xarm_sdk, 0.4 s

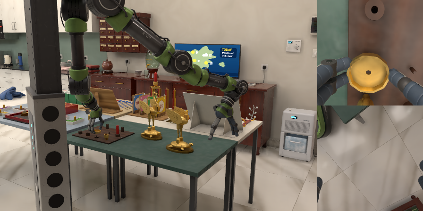R 629 -259 931, 0 0 -100, 100 0 0, 126, tips 0 -75 146, 12 74 147, -12 74 147. L 273 578 781, -2 -2 -100, 87 48 -2, 47, tips 0 31 145, 12 -32 146, -12 -34 147. Base. Camera -312 -1371 1377, 46 86 -21, 88 -47 1
right.set_servo_cartesian([629.5, -258.8, 931.3, -179.9, 0.0, 90.0])
right.set_gripper_position(850)
right.move_thumb(0.0, -74.8, 145.6)
right.move_index(11.5, 73.6, 146.7)
right.move_middle(-11.5, 73.6, 146.7)
left.set_servo_cartesian([273.0, 578.4, 781.2, -178.7, 0.5, 118.9])
left.set_gripper_position(318)
left.move_thumb(0.0, 31.3, 144.6)
left.move_index(11.5, -32.4, 146.5)
left.move_middle(-11.5, -33.5, 146.6)
base.move(0.0, 0.0, 0.0)

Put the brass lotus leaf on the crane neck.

right.set_servo_cartesian([629.3, -259.0, 931.5, -179.9, 0.0, 90.0])
left.set_servo_cartesian([273.9, 597.6, 832.8, -178.7, 0.5, 118.9])
left.set_gripper_position(219)
left.move_thumb(0.0, 9.3, 137.3)
left.move_index(11.5, -12.6, 141.6)
left.move_middle(-11.5, -12.5, 141.6)
